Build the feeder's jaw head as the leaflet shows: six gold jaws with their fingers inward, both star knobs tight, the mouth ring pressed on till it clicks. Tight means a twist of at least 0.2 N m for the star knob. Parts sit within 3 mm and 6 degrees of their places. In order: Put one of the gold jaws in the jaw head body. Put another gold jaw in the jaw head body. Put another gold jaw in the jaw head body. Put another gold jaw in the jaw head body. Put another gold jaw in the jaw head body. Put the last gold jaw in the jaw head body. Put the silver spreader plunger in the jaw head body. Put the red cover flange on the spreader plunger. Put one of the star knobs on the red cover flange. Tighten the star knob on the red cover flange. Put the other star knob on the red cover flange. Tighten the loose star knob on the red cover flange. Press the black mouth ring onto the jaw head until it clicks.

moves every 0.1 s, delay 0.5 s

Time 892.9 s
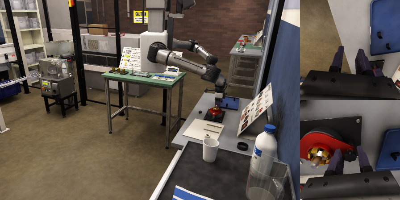C523 R635672634500600500522500598034e596591571 L636645708500600499568499427030e607581783

R500500500
hold
R500500500500500500466
hold
hold
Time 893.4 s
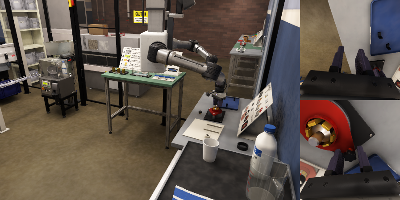C523 R635672634500600500450500587034e597589572 L636645709500600499568499427030e607581783

hold
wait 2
R500500500500501500500
R500500500500507500500
R500500500500516500500
R500500500500533500500
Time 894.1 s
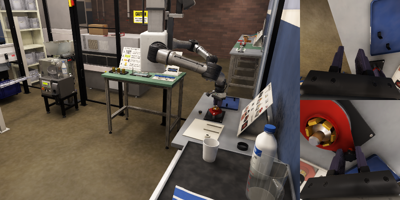C523 R635672634500600500449500586025e597589572 L636645709500600499568499427030e607581783

R500500500500549500500e498504498
R500500500500559500500
R500500500500561500500
R500500500500561500500e497508498
R500500500500562500500
